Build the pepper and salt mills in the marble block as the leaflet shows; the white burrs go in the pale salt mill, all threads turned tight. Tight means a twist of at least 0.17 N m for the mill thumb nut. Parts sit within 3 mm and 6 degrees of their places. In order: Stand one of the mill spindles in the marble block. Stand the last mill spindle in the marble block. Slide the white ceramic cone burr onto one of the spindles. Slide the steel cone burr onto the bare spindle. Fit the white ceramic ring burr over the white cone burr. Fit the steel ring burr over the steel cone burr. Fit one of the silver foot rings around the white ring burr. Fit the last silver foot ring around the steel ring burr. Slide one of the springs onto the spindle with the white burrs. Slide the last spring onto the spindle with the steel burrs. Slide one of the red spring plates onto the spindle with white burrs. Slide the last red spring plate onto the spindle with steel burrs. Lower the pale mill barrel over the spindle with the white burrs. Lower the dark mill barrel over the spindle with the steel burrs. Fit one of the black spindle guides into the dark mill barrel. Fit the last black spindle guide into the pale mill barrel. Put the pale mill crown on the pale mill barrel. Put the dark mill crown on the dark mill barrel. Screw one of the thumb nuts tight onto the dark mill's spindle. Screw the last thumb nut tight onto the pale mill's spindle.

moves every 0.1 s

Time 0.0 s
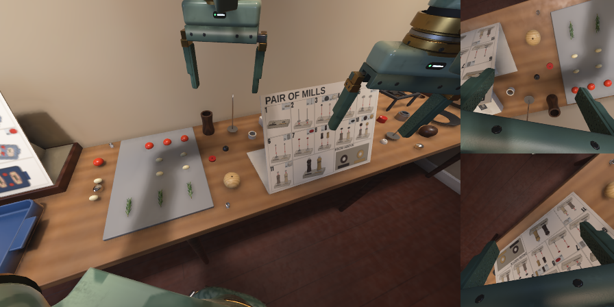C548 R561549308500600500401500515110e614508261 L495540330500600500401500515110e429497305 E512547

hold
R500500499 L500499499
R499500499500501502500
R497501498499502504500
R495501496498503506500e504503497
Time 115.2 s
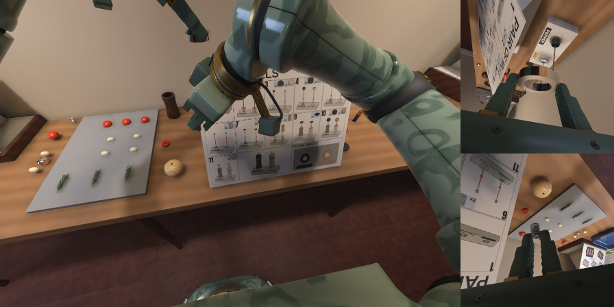C551 R482553314445580526458500409011e574543316 L482528353555580526457500590053e415522290 E491551

R533459514500497500500e527479493
R533459514500497500500e526481492
R532460513500497500500e522482492
R530461513500497499500
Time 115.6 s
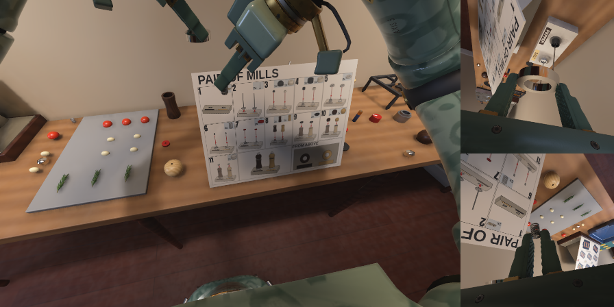C551 R496536320444580523462500407011e585534313 L482528353555580526457500590053e415522290 E491551

R527465512500497499500
R520475508500498500500
R513485504
R506492502
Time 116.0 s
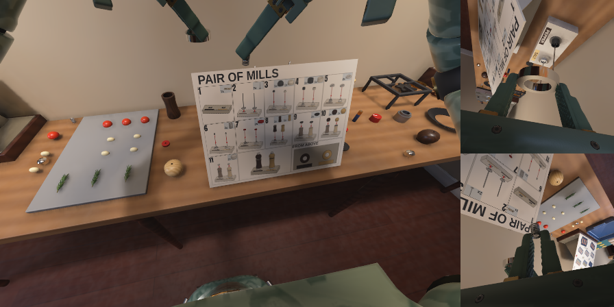C551 R504527324444580522464500407011e590528310 L482528353555580526457500590053e415522290 E491551

hold
hold
hold
hold
B502499500
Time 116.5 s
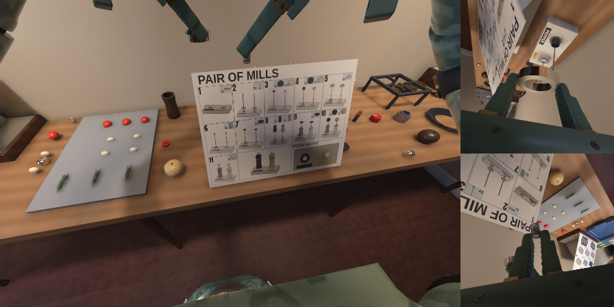C551 R504526324444580522464500407011e591528310 L482528353555580526457500590053e415522290 E491551

B504497500
B507495500
B510493501
B513491501
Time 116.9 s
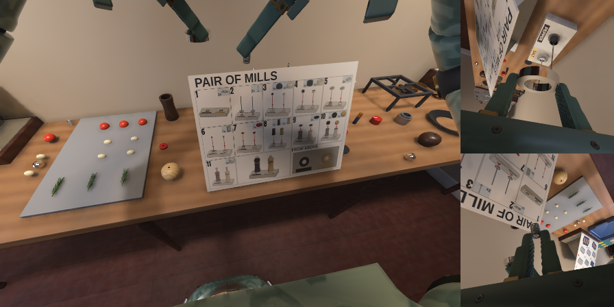C551 R504526324444580522464500407011e590528309 L482528353555580526457500590053e415522289 E491551

B516489501
B518488501
B519487501
B521486501
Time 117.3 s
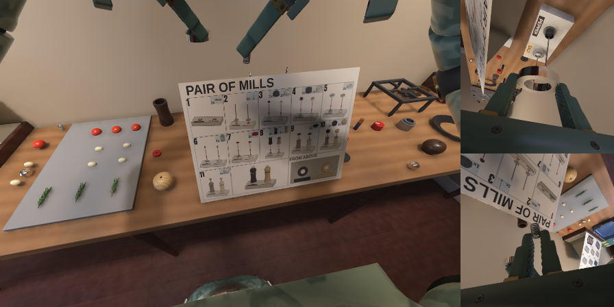C551 R504526324444580522464500407011e590528309 L482528353555580526457500590053e415522289 E491551

B522485501
B522484501
B522484501
B522484502
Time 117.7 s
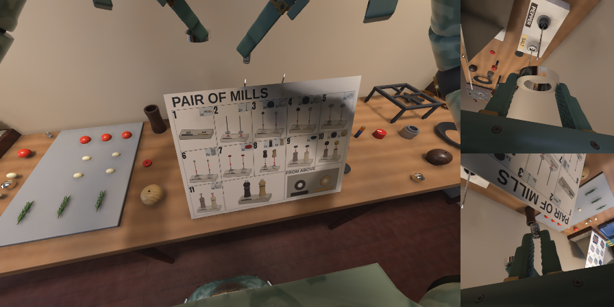C551 R504526324444580522464500407011e590528308 L482528353555580526457500590053e414522289 E491551

B522485502
B521486501
B519487501
L500499498 B517488501
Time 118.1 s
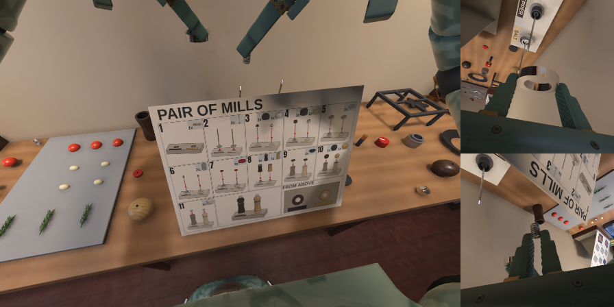C551 R504526324444580522464500407011e590528309 L482528353555580526457500590053e415522289 E491551

B514490500
B512492500
B509494501
B506495501
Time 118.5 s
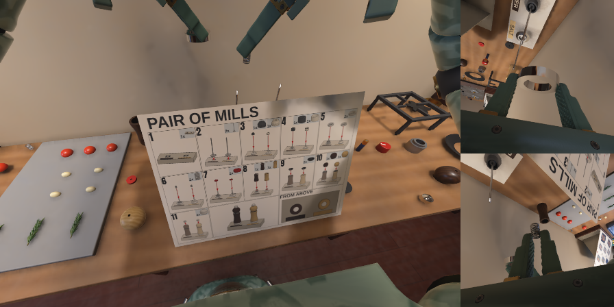C551 R504526324444580522464500407011e590528309 L482528353555580526457500590053e415522289 E491551

B503497500
hold
hold
hold
